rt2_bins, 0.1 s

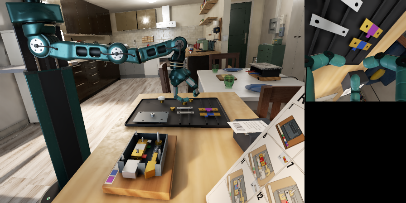R 521 496 899, 44 32 -84, 57 62 53, 36, tips 0 -29 137, 22 13 134, -22 13 134. Base. Camera 1040 -77 1154, -79 52 -33, 57 82 -7

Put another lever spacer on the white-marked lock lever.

0 126 128 127 122 126 154 188 128 129 128 131 130 130 125 130 130 128 128 128
